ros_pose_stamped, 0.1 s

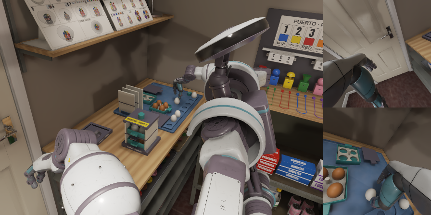R 422 -777 88, 0 0 -100, 66 -75 0, 31, tips 21 22 153, 22 94 155, 9 54 93. L 547 417 304, 1 0 -100, -100 -1 -1, 119, tips 22 14 152, 30 -130 154, 6 -130 154. Base. Camera 99 837 931, 23 -83 -51, -95 -29 5
right_pose: {position: {x: 0.4216, y: -0.7771, z: 0.0885}, orientation: {x: 0.936, y: 0.352, z: 0.000, w: 0.001}}
right_gripper: {position: 0.0314}
right_thumb: {thumb_x: 0.0214, thumb_y: 0.0221, thumb_z: 0.1533}
right_index: {index_x: 0.0217, index_y: 0.0936, index_z: 0.1551}
right_middle: {middle_x: 0.0088, middle_y: 0.0543, middle_z: 0.0930}
left_pose: {position: {x: 0.5473, y: 0.4172, z: 0.3042}, orientation: {x: -0.709, y: 0.705, z: -0.003, w: 0.004}}
left_gripper: {position: 0.1190}
left_thumb: {thumb_x: 0.0215, thumb_y: 0.0136, thumb_z: 0.1519}
left_index: {index_x: 0.0299, index_y: -0.1296, index_z: 0.1536}
left_middle: {middle_x: 0.0058, middle_y: -0.1302, middle_z: 0.1545}
base: {forward: 0.0000, left: 0.0000, turn_left: 0.000}

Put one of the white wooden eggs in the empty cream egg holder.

right_pose: {position: {x: 0.4213, y: -0.7766, z: 0.0846}, orientation: {x: 0.936, y: 0.351, z: 0.000, w: 0.001}}
right_gripper: {position: 0.0319}
right_thumb: {thumb_x: 0.0215, thumb_y: 0.0218, thumb_z: 0.1533}
right_index: {index_x: 0.0220, index_y: 0.0941, index_z: 0.1550}
right_middle: {middle_x: 0.0088, middle_y: 0.0543, middle_z: 0.0931}
left_pose: {position: {x: 0.5471, y: 0.4173, z: 0.3043}, orientation: {x: -0.709, y: 0.705, z: -0.003, w: 0.004}}
base: {forward: -0.0001, left: 0.0001, turn_left: 0.000}
